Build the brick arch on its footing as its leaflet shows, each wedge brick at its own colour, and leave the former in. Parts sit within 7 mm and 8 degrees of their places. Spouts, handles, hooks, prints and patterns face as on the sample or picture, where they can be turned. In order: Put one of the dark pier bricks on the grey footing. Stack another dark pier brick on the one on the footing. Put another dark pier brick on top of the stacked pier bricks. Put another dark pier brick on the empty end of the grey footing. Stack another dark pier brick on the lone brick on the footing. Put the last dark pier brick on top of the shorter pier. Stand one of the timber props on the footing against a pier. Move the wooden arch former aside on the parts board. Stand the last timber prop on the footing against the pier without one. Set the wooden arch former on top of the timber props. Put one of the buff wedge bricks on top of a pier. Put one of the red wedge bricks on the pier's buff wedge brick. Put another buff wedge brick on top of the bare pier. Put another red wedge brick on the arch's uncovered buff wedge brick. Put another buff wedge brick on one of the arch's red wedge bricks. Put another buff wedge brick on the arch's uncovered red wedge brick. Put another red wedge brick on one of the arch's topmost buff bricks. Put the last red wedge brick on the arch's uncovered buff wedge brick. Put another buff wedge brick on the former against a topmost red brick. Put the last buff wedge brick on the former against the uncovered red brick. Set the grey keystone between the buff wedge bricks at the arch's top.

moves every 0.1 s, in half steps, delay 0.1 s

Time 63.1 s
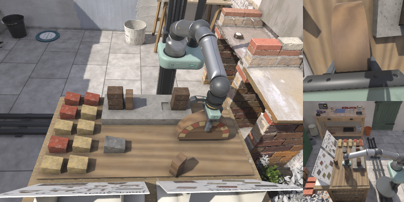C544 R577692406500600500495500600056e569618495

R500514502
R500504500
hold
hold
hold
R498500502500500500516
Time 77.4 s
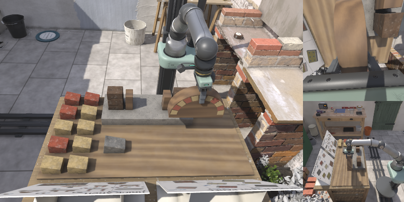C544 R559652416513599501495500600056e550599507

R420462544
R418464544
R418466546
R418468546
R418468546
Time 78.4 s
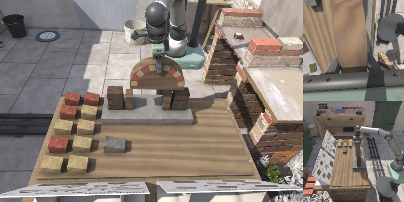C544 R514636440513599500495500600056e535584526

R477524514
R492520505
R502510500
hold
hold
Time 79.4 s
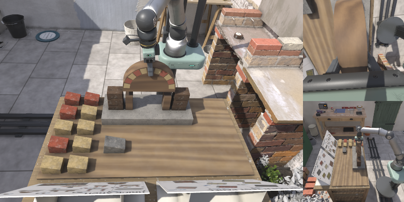C544 R510647443513599501495500600056e533584528

R500520500
R500518500
R500514502
R500510502
R500506500
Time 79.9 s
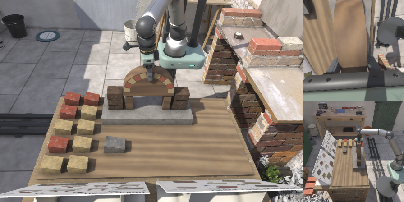C544 R510653443513599501495500600056e533584527

R500506500
hold
hold
hold
R500500500500500500516
hold
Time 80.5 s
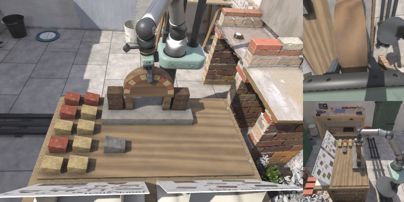C544 R510654443513599501495500600060e533584527

hold
hold
R500494500
R498480500
R496456500
R494428501500500502500
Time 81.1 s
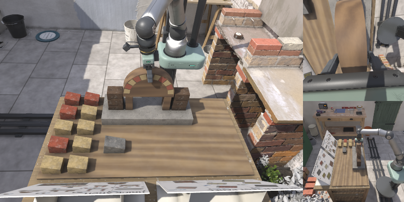C544 R509650443513599501495500600072e533584527

R503420490500500504500
R519430472500500504500
R527456465500500504500
R525484469
R518500480
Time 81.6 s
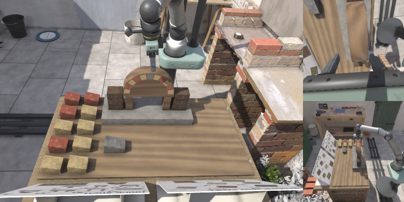C544 R513633437510600500495500600072e535587522

hold
hold
hold
hold
B500498500
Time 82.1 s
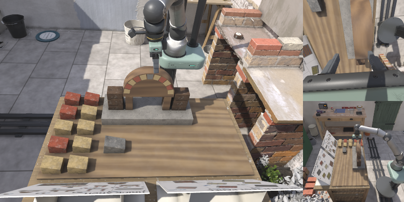C544 R515634436510600501495500600072e536588521

B500492500
B500484500
B500475500
B500466501
B500459501
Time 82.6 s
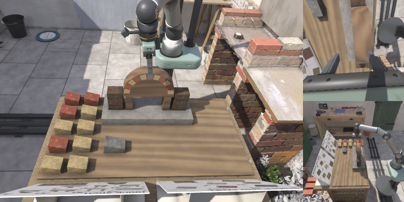C544 R504634435510600501495500600072e525588520

B500452500
B500447500
R498500498 B500442501
B500438501
B500434501
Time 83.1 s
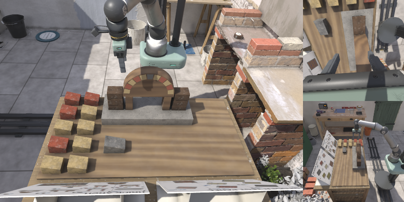C544 R474634433510600501495500600072e495588519

B499432501
B499432501
B500433500
B500434500
B500436501
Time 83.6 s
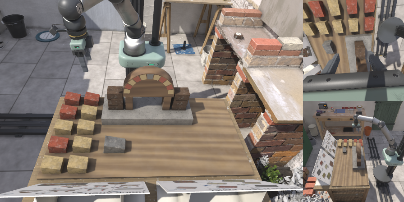C544 R436634431510599501494500600072e457588517

B500439501
B499444501
B499449501
B500455500
B500462500
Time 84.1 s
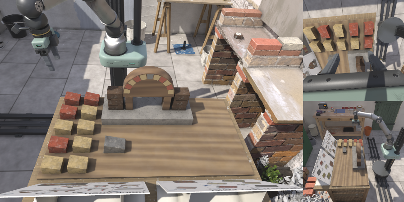C544 R406634430510599501494500600072e427588515

B500470500
B500479501
B500487500
hold
hold
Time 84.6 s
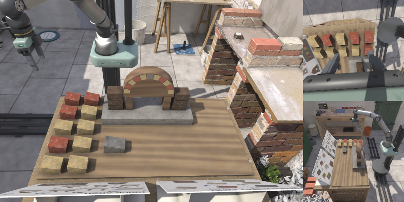C544 R396634429510599501494500600072e416588514

hold
hold
hold
hold
R505514493
R511530485
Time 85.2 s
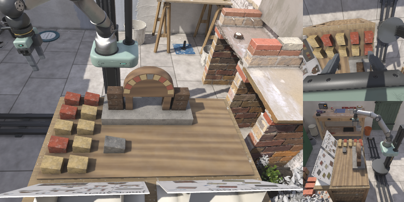C544 R396634429510600500494500600072e417588514

R517556472500500502500
R520580464500500504500
R524596461501500506500
R524600459499502506500
R526600459499502506500
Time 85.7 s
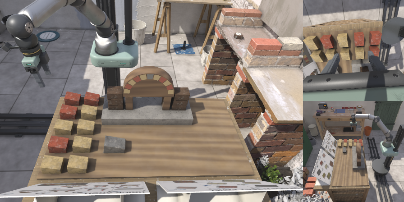C544 R402654420507600501494499600072e419594507

R526604461499500506500
R524604463499500506500
R521602466499500506500
R517602468
R516594474498500502500
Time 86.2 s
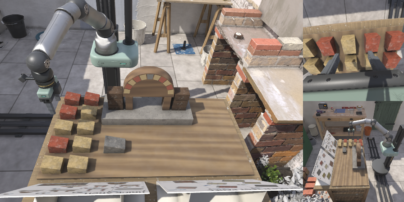C544 R408683410501600501495500600072e423607496

R509568485
R506542495500500502500
R502520500
hold
hold
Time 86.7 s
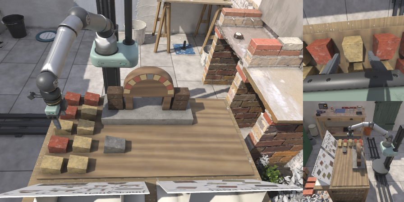C544 R410697407500600500495500600072e424612492

hold
R500522500
R500544500
R500552498500500498500
R500548498
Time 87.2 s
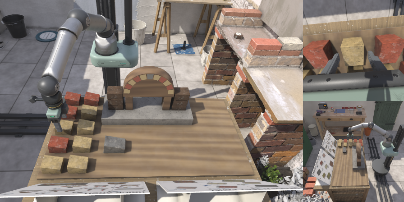C544 R410705407500600500495500600072e423615491

R500538500
R502526500
R500514500
R500506500500500500460
R500502500500500500460
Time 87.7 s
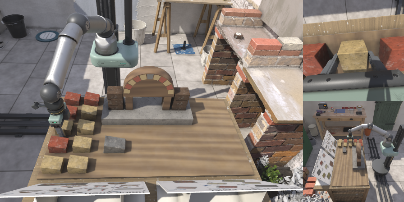C544 R410711407501600500495500600072e423617489

R500502500500500500460
R500502500
hold
R500500500500500500490
R500500500498500500490
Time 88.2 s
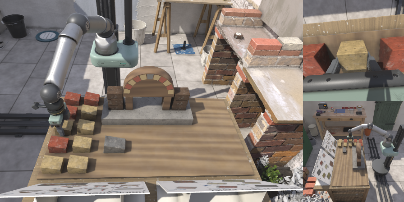C544 R410711407501600500495500600056e423617489

R500500500500500500490
hold
hold
R500482500
R500460500e495480513
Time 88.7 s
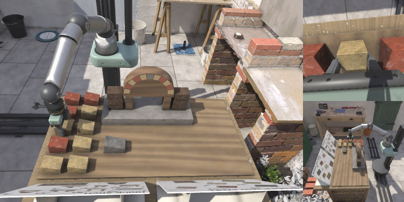C544 R410711407501600500495500600056e423617489

R502422504498498500500e498462520
R507394509500492500500e505450530
R520384522500482500500e510438539
R532388535500472500500e511430549
R538390542500460500500
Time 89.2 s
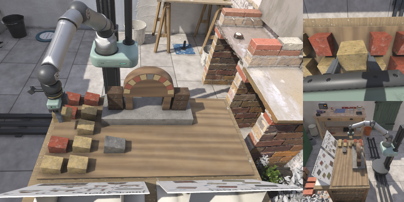C544 R414684412501600500482501598056e424602499

R541392544500450500500
R543396546500444500500
R545398550500442500500
R547398550500442502500
R551400549500444502500
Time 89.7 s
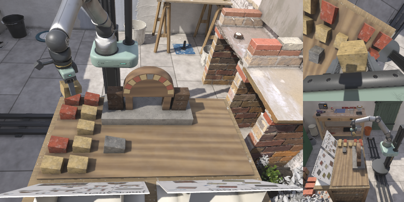C544 R426655425500600499435501576056e428585515

R559406550502442500500
R567412550502442500500
R577422549500442500500
R587430548500442500500
R595440547500442500500
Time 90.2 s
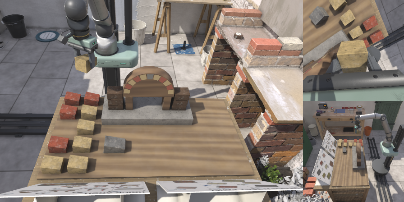C544 R446633438500600499405500530056e433576528

R601452542500442500500
R607462542502444500500
R610472537502444500500
R612484535500442500500
R614490533500442500500
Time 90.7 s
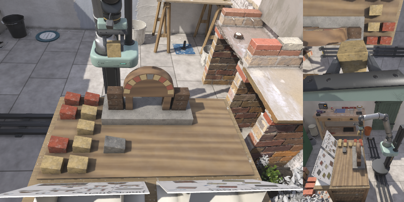C544 R476624449500600500403500475056e441574532

R616496531500444500500
R617502526500444500500e530514475
R617506522500444500500
R616510517500444498500
R620516510500442498500
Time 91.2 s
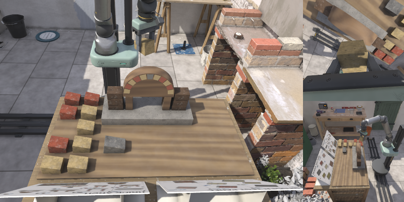C544 R509625456500600500431500428056e451579525

R617522504500442500500
R614532493500444500500
R609540483500444500500
R600552470500446500500
R591564461500450500500
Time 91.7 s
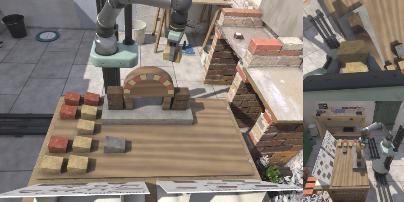C544 R540635453499600500479500402056e474598511

R574582460500460500500
R557594466498470500500
R532590477498482498500
R513580487500492498500
R501552492
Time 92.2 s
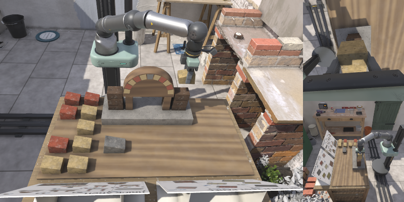C544 R553660446499600500505500400056e487616505

R498528496
R496510500500500500500
hold
hold
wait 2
R494514501
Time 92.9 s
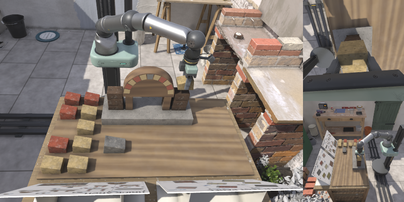C544 R553664445500600500505500400056e485616504

R490528501
R490528501
R494520503
R496512500
R496506498
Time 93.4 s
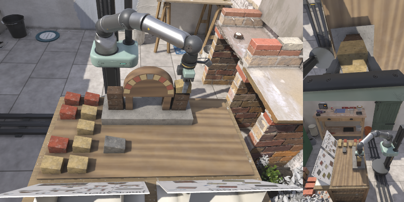C544 R551671445500600500505500400056e481614503

R498502500
hold
hold
R500498500
R500500500500500500516
hold
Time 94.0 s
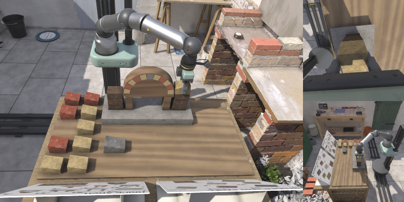C544 R551671445500600500505500400060e481614503

hold
hold
R500498500
R500482500
R500462500
R498428500
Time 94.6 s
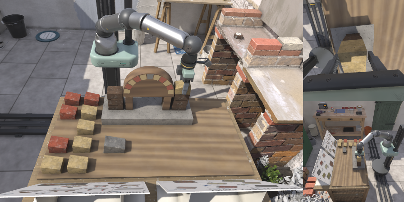C544 R551667445500600500505500400072e482613504

R490402499
R460402498
R427418493e442448502
R400434488e414436503
R390452487e404434510
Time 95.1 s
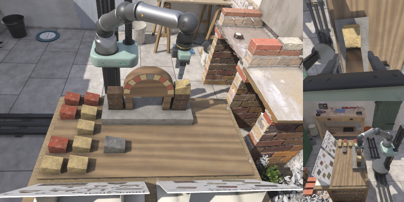C544 R536644443500600500505500400072e473603506

R384466489e403436516
R380476488e407444519
R380484488e412454523
R380488488
R380492488500498500500
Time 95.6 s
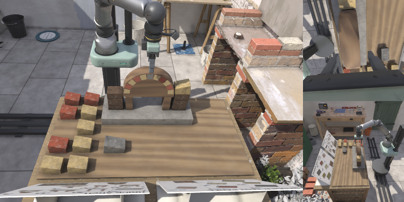C544 R503637440500600500505500400072e448588511

R378496488
R378498488
R380500486
R380504486
R380510486
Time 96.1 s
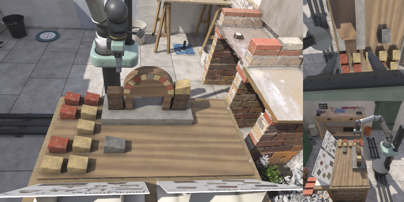C544 R469637437500600500506500400072e431582519

R382520488
R384528489
R386540489e450504507
R390550487
R400566488
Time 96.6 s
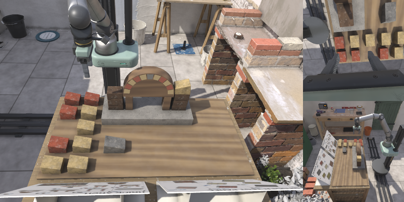C544 R437646433500600500506500400072e418582522

R411578491
R419588492
R429598491
R441604494
R449606495
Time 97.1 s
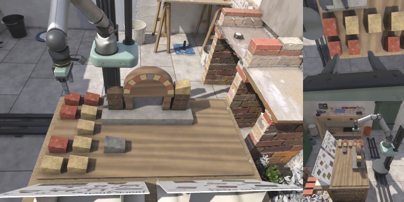C544 R415672431500600500506500400072e407588518

R461608496
R472604497
R484580498
R494550499
R500522500
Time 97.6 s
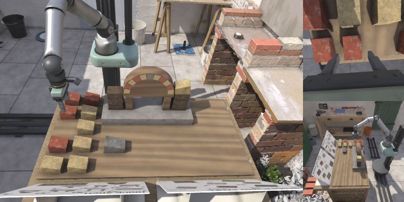C544 R409696430500600500506500400072e402597511

hold
hold
R500500500
hold
R500512502
R501534506500502498500e489514493
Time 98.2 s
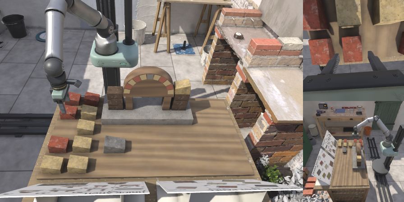C544 R409698431500600500506500400072e402597511

R502550504e487522487
R500552502
R500544500
R500532500
R500520500
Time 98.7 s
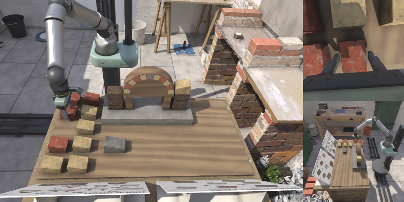C544 R409710431501600500505500400072e400602507

R500510502
R500504500500500500460
R502502500500500500460
R500502500500500500460
R500502500500500500490
R500502500500500500490
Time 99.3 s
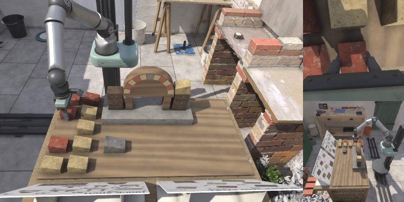C544 R409711431501600500505500400056e400603507

R500502500500500500490
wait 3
R500484500
R502460500
R504422500500504500500
R510394499500512500500
R522382502500526498500
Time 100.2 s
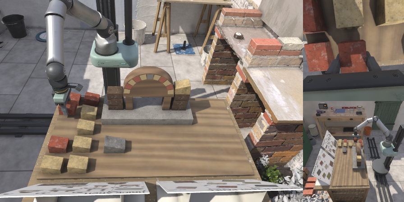C544 R410696431501600500500500400056e402596512

R537382504502538496500
R547386505502550496500
R551390505504558496500
R553390505503564494500
R555394505503566494500
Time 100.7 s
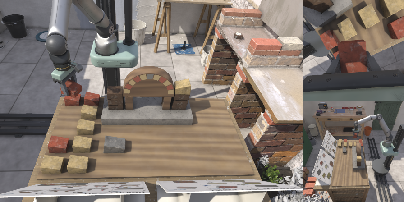C544 R422665433505600500453503412056e413584520

R563398506506564495500
R571404507506564495500
R581414508505564493500
R589422509505564493500
R599436508508564495500
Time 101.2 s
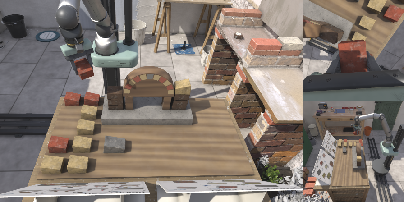C544 R443640435511599500410510457056e425579524

R607448509510564495500e536498496
R612462511509566493500
R614474511509566493500
R618484512510564495500
R618492512512564495500
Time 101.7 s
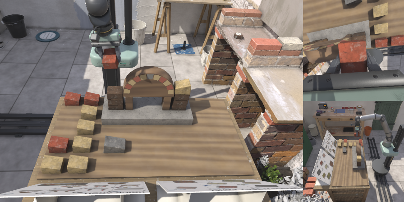C544 R475631438516599501403515518056e437579523

R618494510511564493500
R618498510512564495500
R620500512514564495500
R620500512514564495500
R618500512514564495500
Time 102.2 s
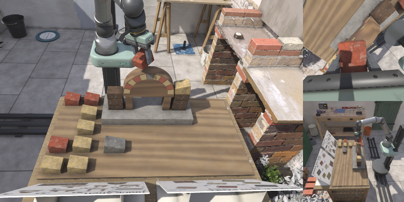C544 R508630441521598502433513573056e452584519

R620502512514564495500
R620506510516562494500
R616512511516560494500
R606534512514550495500
R592556511510538495500
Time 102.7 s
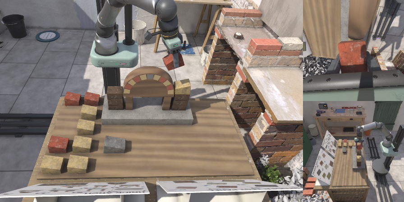C544 R541635444527596502483503598056e471594514

R559572506506524497500
R528576503504514498500
R506558501
R498532498e491500495
R496512498e491500495
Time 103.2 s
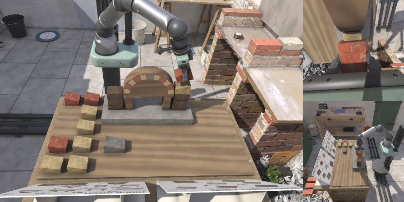C544 R549652445528596502495500600056e474596513

R498502500
hold
hold
R496514500500500502500
R494530503
R496530502
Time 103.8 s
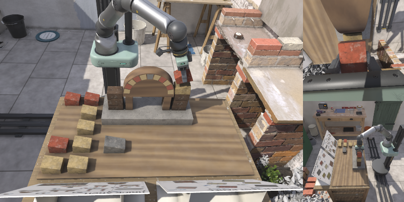C544 R549655445527596502495500600056e474596513

R496520500
R496512500
R496508500
R498502500
hold
